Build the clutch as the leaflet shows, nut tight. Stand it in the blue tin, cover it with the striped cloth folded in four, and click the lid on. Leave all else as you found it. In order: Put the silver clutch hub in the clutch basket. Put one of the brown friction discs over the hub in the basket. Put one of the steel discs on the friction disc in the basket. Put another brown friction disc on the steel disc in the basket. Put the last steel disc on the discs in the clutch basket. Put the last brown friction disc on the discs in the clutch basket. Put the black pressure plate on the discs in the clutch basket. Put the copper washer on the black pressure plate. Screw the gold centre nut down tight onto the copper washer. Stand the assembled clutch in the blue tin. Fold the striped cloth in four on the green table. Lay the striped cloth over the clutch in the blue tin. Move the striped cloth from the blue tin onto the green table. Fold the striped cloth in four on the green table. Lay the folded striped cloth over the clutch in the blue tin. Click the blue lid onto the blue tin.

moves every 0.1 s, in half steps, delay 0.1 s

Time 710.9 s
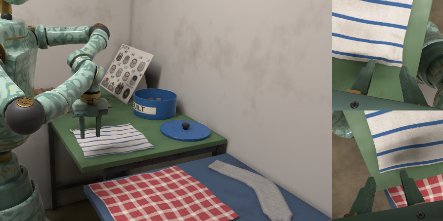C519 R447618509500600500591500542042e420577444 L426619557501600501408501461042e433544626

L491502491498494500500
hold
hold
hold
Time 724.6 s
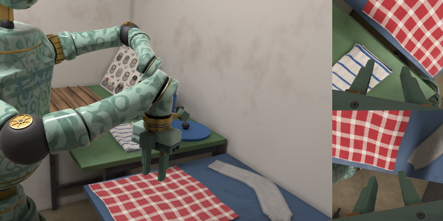C519 R502605425500600500580500440036e443567387 L493609520501600500455500411045e467537589

R498500500500500500500 L458510580502464502500
L460510580502462502500
R500498500 L460510580502464500500
L460510580500464500500
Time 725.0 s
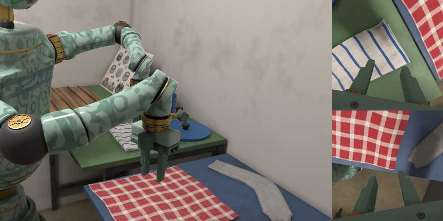C519 R502605425500600500580500440036e443567387 L484611537501600500480500402045e456539604

L458510580500464500500
L458510580500464502500
L458512578502464502500
L458512578502464502500
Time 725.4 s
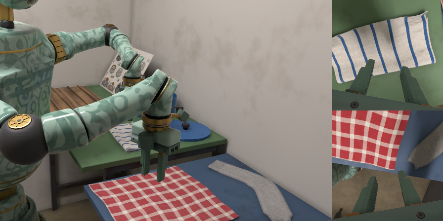C519 R502605425500600500580500440036e443567387 L476614553501600499506499400045e440546618

L458512578502464500500
L460510578500466500500
L463510573500468500500
L467508567502470502500
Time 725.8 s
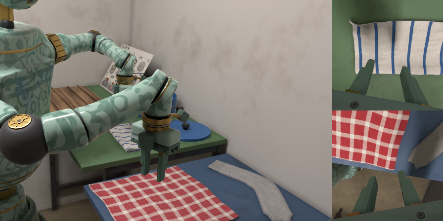C519 R502605425500600500580500440036e443567387 L468616569501600499531498405045e419556626

L476506550502478502500
L484504530502488502500
L492502515502494500500
hold
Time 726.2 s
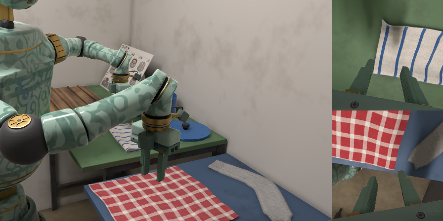C519 R502605425500600500580500440036e443567387 L463618578501600499543499410045e409560627

hold
L500498500
L500500500
L503512504498500500500
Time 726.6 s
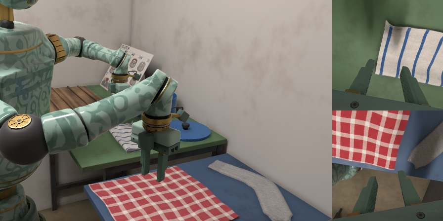C519 R502605425500600500580500440036e443567387 L463618578501600500544499410045e409560627

L503526506496498499500
L503546508494498497500
L503558510494498497500e490494503
L501560508496498497500e500486502
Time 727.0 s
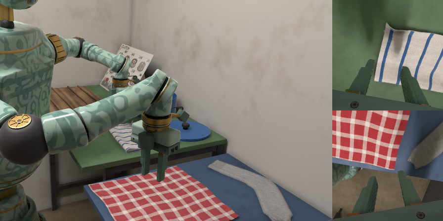C519 R502605425500600500580500440036e443567387 L464626580502600496545495411045e408560627

L501554504e510486501
L500538502e512494498
L500524500498500500490e512496498
L501510496498500498500e508496499
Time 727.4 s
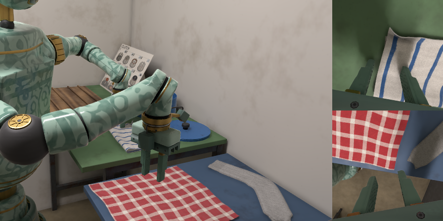C519 R502605425500600500580500440036e443567387 L465635580503600495545494411037e410558627

L503504492498500498488
L507502489496500497500
L507500489494500497490
L506502487494500497500
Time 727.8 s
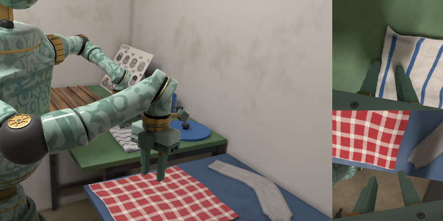C519 R502605425500600500580500440036e443567387 L466636579504600492545491411016e411558627

L506500487491500495492
L506500487489500493492
L505502489487500494495
L503500494
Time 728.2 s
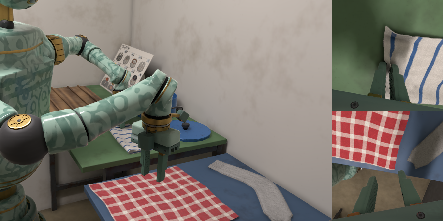C519 R502605425500600500580500440036e443567387 L467635576508599485545483412004e409558628

hold
hold
hold
hold
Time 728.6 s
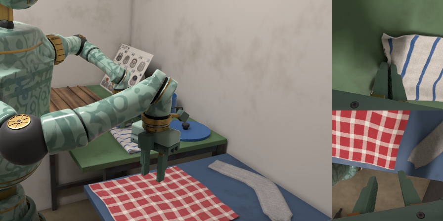C519 R502605424500600500580500440036e443567387 L467635575509598484544482412003e409558628

hold
hold
L500496500504500501500
L503482496509500505500
L508458485515500508500
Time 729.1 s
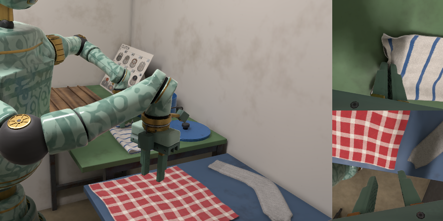C519 R502605425500600500580500440036e443567387 L467633575507599486545485412003e410558627

L511434478519500510500
L512424472517500510500
L516424468513500508500
L519426463
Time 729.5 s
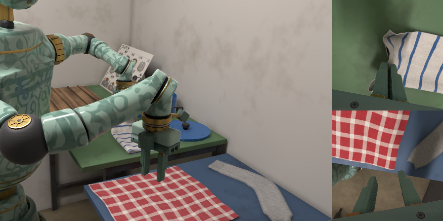C519 R502605425500600500580500440036e443567387 L470619570501600498545498411003e422554625

L521428459
L524434452
L527440446e565464473
L530450439e570458464
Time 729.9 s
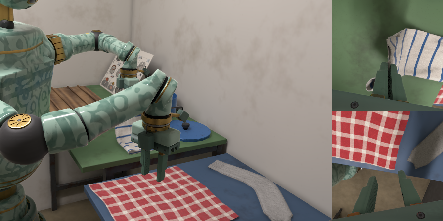C519 R502605425500600500580500440036e443567387 L475605560501600499546499411003e434549621

L534462435
L535486433500500500500
L535510431
L530536437
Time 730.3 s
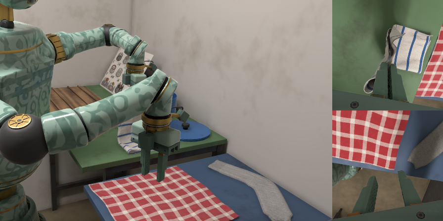C519 R502605425500600500580500440036e443567387 L482601546500600500546500411003e449542611

L525554448
L518566465
L513570476
L508570485
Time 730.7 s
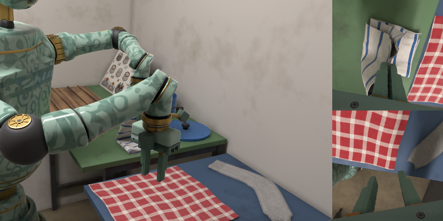C519 R502605425500600500580500440036e443567387 L486614538500600500546500411003e458546603

L505568489
L501562494
L501554496
L502542498
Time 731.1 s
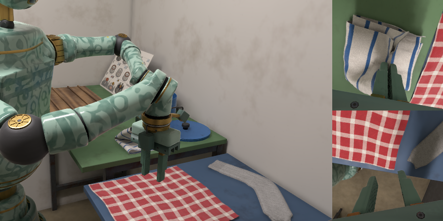C519 R502605425500600500580500440036e443567387 L487627536500600500546500411003e461552600

L500532498
L500518498
hold
L498500500
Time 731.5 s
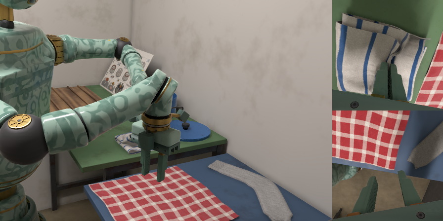C519 R502605425500600500580500440036e443567387 L488631535501600500545499411003e462555600

hold
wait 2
L503498494500500500533
L508498485
L511496478
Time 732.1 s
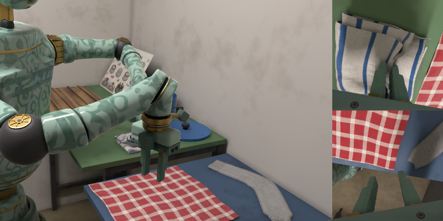C519 R502605425500600500580500440036e443567387 L488631534501600500546499411036e462555598

L511490476
L511476476
L511462478
L508448485
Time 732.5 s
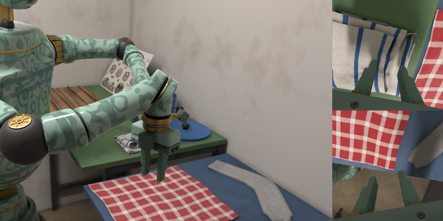C519 R502605425500600500580500440036e443567387 L491627529501600500546500411036e465552594

L503442492
L500450498
L498466502500500500514
L493484511
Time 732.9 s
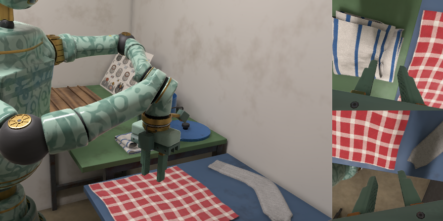C519 R502605425500600500580500440036e443567387 L491617528501600500546499411050e465547595

L487494524
L474498550
L463500571
R498498500 L456500580
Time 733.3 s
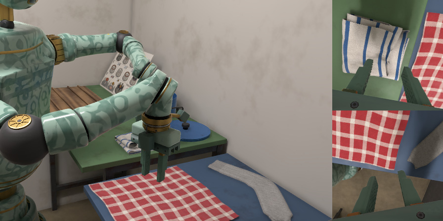C519 R502605425500600500580500440036e443567387 L487617538501600499546499411050e458548603

L456500578
L467500559
L479500537
L490500517
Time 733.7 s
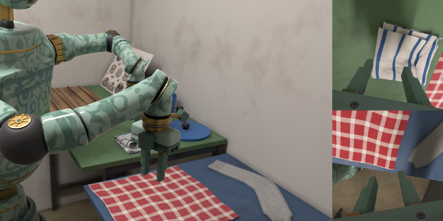C519 R502605425500600500580500440036e443567387 L480617550501600499545499411050e446550614

hold
hold
hold
L505502489502500500488
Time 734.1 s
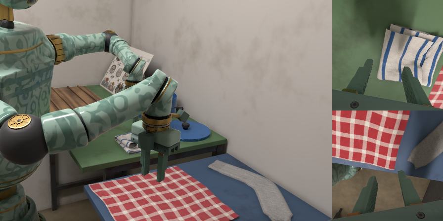C519 R502605424500600500580500440036e443567387 L480617551501600499545499411050e446550614

L511504474
L522510453
L530514437
L533516429
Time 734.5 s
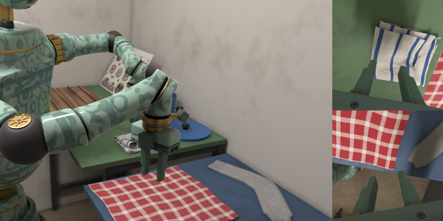C519 R502605425500600500580500440036e443567387 L484619542500600501546500411038e455549607

L531516431
L525512446
L516508466e526496468
L508502483
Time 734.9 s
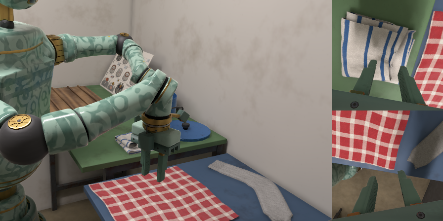C519 R502605424500600500580500440036e443567387 L489622531500600501546500411038e464549597

hold
hold
hold
L498508502498500498500
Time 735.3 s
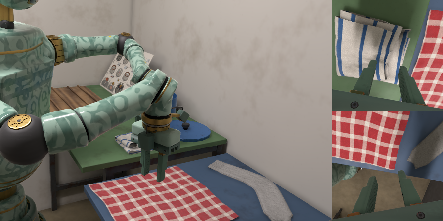C519 R502605425500600500580500440036e443567387 L489622530501600500545500411038e464549596

L496520503494500497500
L495532505492500497500
L495540505494500497500
L496542503496500497500
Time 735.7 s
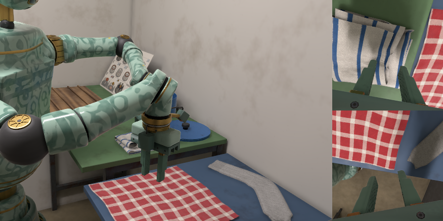C519 R502605425500600500580500440036e443567387 L489628531503600496545495411038e463553598

L498538500
L498528502
L498518502500500500492
L497508504498500500500
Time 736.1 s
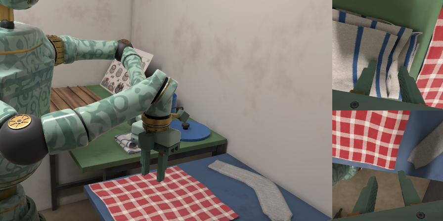C519 R502605424500600500580500440036e443567387 L489634531503600495545494411030e462557598

L497502506498500498492
L495502509496500499500
L493502509496500497491
L493502509494500497500
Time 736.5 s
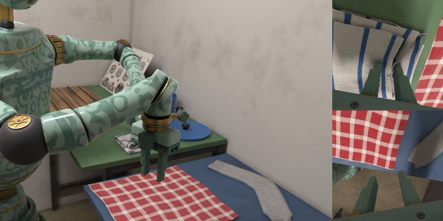C519 R502605424500600500580500440036e443567387 L488634533505600492545491411012e460557601

L493502509494500497494
L493502511489500495494
L493502511489500493500
hold
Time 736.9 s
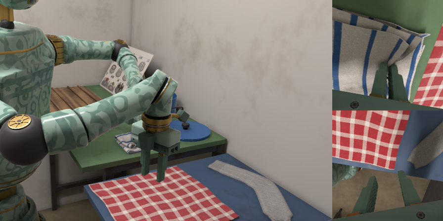C519 R502605424500600500580500440036e443567387 L487634535509599485544483412005e456558606

L498502502496500499500
hold
hold
L498500500504498501500
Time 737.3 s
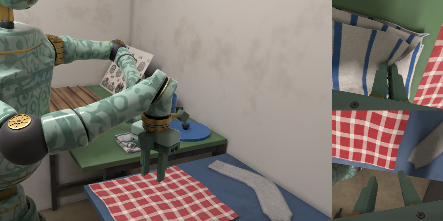C519 R502605425500600500580500440036e443567387 L487634535509598484544482412005e455558607

L500496500506498503500
L502490498511500507500
L501482496513500508500
L501480494515500508500
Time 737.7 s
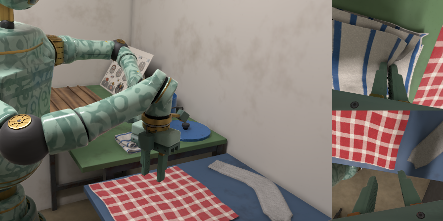C519 R502605425500600500580500440036e443567387 L487632534505599491545490412005e458557603

L505480491515500506500
L510484481511500505500
L514488470507500505500
L514500470504500503500
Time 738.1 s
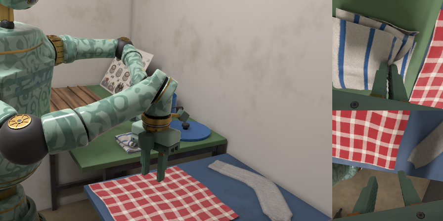C519 R502605425500600500580500440036e443567387 L489629531501600499546499411005e464554596

L513512476
L506520487
L501520496
L500512500
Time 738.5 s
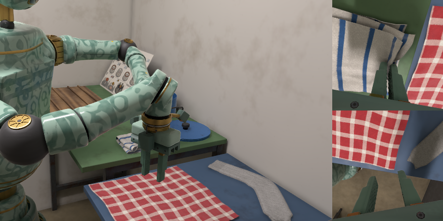C519 R502605425500600500580500440036e443567387 L491633527500600500546500411005e467555592

L500504500
hold
hold
L503498492500500500525
L508496483
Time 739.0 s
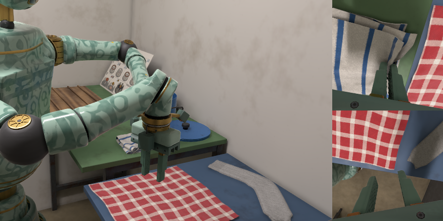C519 R502605425500600500580500440036e443567387 L491633527500600500546500411007e468556591

L511488476
L511480476
L508466483
L503454490
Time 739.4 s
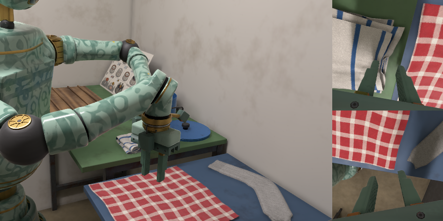C519 R502605424500600500580500440036e443567387 L493629522500600500546500411030e470554587

L499454496
L498464502500500500520
L495478511
L490490519
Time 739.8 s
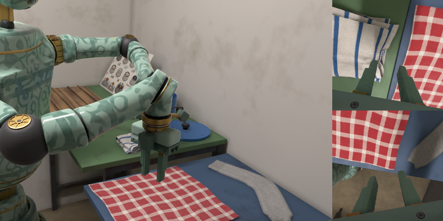C519 R502605424500600500580500440036e443567387 L493622523501600500546500411050e469550589

L481492539
L471488556
L463484573
L458484580
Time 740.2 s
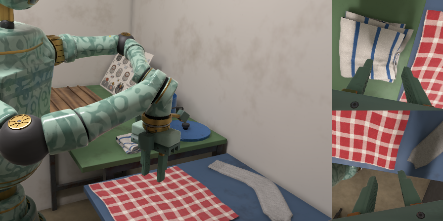C519 R502605424500600500580500440036e443567387 L488620533501600500546500411050e462549599

L460484578500500500500
L467486567
L476490548
L486494528
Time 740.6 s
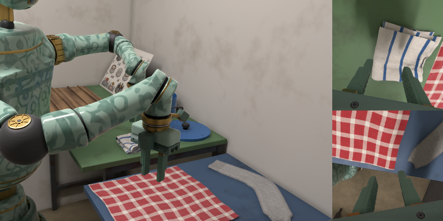C519 R502605425500600500580500440036e443567387 L481617547501600499546499411050e450549611

L492498513
hold
hold
hold
L502512502498504498500
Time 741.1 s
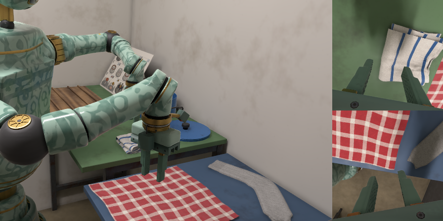C519 R502605424500600500580500440036e443567387 L481617549501600500546500411050e448549612

L504526503494506497500
L506546503489510495500
L508560503489510493500
L506562503491508495500
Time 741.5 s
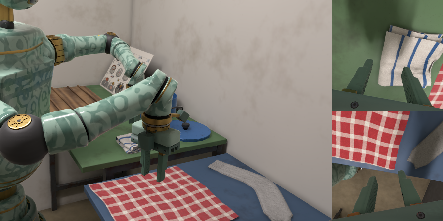C519 R502605425500600500580500440036e443567387 L482624549503600495541494409050e446554614

L502554502
L500540502498502498500
L498526500500502498489
L501512496498500498500
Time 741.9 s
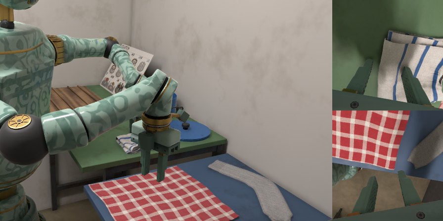C519 R502605425500600500580500440036e443567387 L483635549504600491538491408042e446557614

L503502490496498499485
L504502485492498497500
L506500485491500495490
L506500485491500495490
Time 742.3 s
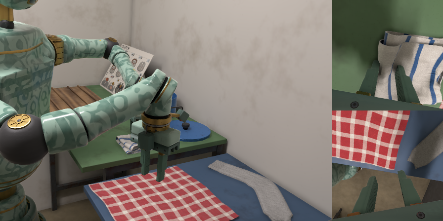C519 R502605425500600500580500440036e443567387 L483635548506599488538487409018e446558614

L506500487492500497491
L504500487494500499490
L504500487498500498492
L503500492
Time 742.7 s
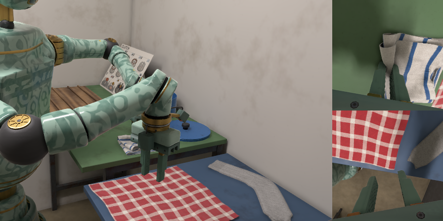C519 R502605425500600500580500440036e443567387 L485635545507598484538482409007e446558613

hold
hold
hold
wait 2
L500488500504500501500
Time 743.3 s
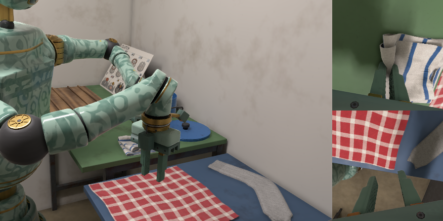C519 R502605424500600500580500440036e443567387 L485635544508598484538482409007e447558613

L500472498509500505500e517478490
L501448496515500508500e526468482
L503428496519500508500e529462478
L507414495517500508500
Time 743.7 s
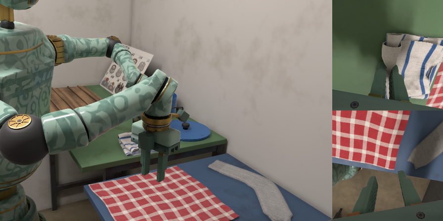C519 R502605424500600500580500440036e443567387 L485627544504600491538490408007e451553610

L512408498515500506500
L520404501509498505500
L523404509
L531412532502496500500
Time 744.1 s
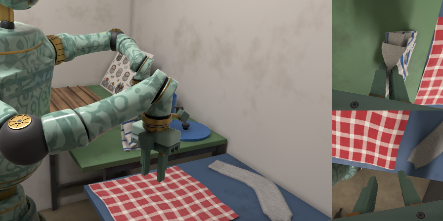C519 R502605424500600500580500440036e443567387 L488608544501600500539499408007e453544607

L534430558500496500500
L535458584500494500500
L534480600
L533494609502496500500
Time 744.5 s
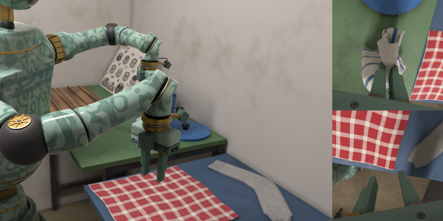C519 R502605424500600500580500440036e443567387 L495596557501600499542499409007e446543613

L533496609502496500500
L533496609502494500500
L533496609500494500500
L533498609502494500500
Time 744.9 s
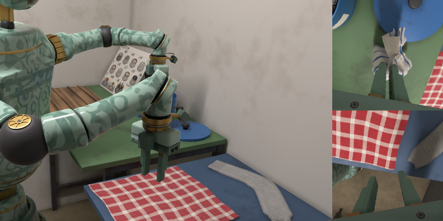C519 R502605424500600500580500440036e443567387 L503595582500600499546499411007e440546617

L533498609502496500500
L531498609502496500500
L526500607502496500500e500498500
L513506597502496498500e496500503
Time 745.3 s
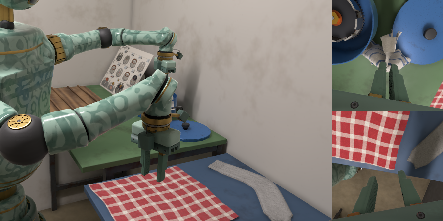C519 R502605424500600500580500440036e443567387 L509594601500600499548499412007e439547618

L497512585e487504508
L482520575
L473524568
L470528561
